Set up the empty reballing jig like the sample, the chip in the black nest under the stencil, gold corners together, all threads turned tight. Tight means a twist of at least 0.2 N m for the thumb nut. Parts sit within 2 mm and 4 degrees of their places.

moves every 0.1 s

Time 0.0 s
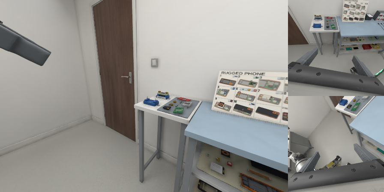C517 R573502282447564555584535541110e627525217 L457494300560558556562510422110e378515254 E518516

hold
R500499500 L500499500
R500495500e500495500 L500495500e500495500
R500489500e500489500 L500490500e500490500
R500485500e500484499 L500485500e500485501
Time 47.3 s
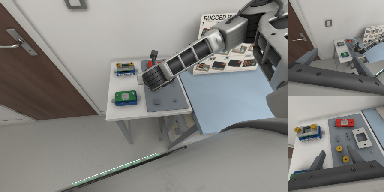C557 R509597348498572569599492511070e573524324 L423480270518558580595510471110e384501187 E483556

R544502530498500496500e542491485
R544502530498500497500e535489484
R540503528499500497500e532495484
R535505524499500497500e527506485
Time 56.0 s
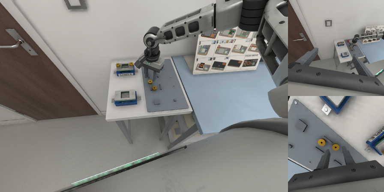C557 R510606352500600499414500552039e567518325 L423479270518558580595510471110e384501187 E483556

R500503500501500500500
R500500500
hold
hold
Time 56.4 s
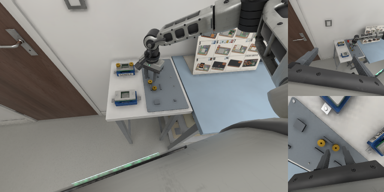C557 R510607352500600500414500552039e567518325 L423480270518558580595510471110e384501187 E483556

R500503500
R500506500
R500511500
R500514500
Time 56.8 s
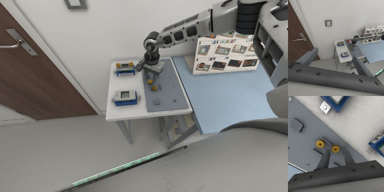C557 R510610353500600500414500552039e567519325 L423480270518558580595510471110e384501187 E483556

R500513499
R500508500
R500504500
hold
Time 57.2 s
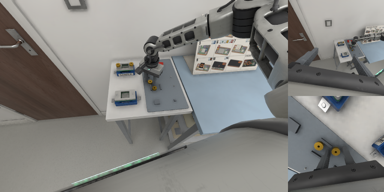C557 R510613352500600500414500552039e566522325 L423480270518558580595510471110e384501187 E483556

hold
R500500500500501500461
hold
hold
hold
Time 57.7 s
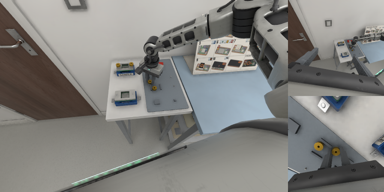C557 R510613352500600500415500553024e566522325 L423480270518558580595510471110e384501187 E483556

hold
hold
R500493500
R500485499500499500500
R498477497501494500500
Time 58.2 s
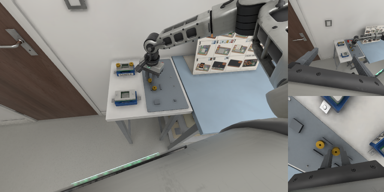C557 R510609352500600500414500551024e567520325 L423480270518558580595510471110e384501187 E483556

R495473494500487500500
R489477487500474500500
R484485481500462500500e494490500
R480490477500455500500e489492501
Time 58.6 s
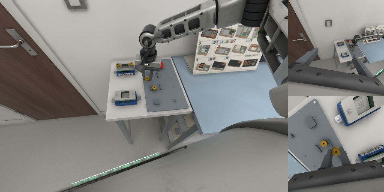C557 R504600346500600501400500509024e567515325 L423480270518558580595510471110e384501187 E483556

R479492476500451500500e486496502
R479494474500450500500e486499502
R479494474500450500500e486497501
R479494474500449500500
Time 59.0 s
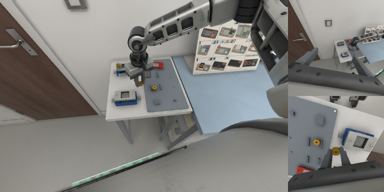C557 R495597335499600500421500438024e561513325 L423479270518558580595510471110e384500187 E483556

R479494476500451500500
R482498479500457500500
R486503483500465500500
R491505490500479500500
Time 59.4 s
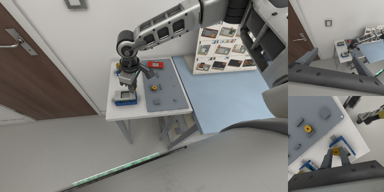C557 R488597327500600500469500405024e555514326 L423479270518558580595510471110e384500187 E483556

R496506495500491500500
R499504499
hold
hold
hold
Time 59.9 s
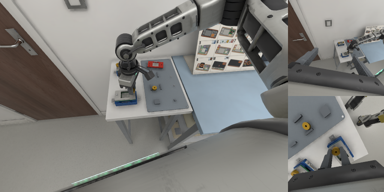C557 R487598326499600500473500404024e554515326 L423479270518558580595510471110e384500187 E483556

R501501500500494499500
R501502500500489499500
R501504500500492500500
R500506500500497500500
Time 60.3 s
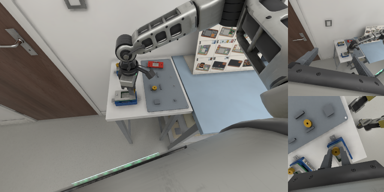C557 R487599326500600500483500401024e554516326 L423479270518558580595510471110e384500187 E483556

R500507500
R500507500500504500500
R500504500500525500500e498498500
R500502500500547500500e499497500
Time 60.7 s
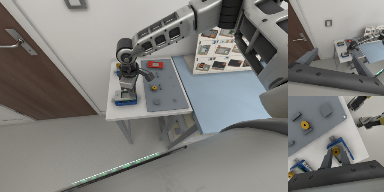C557 R487602326500600500469500405024e553517326 L423479270518558580595510471110e384500187 E483556

R500502500500558500500
R500502500500560500500e499499500
R500502500500561500500
R500502500500561500500e497495499
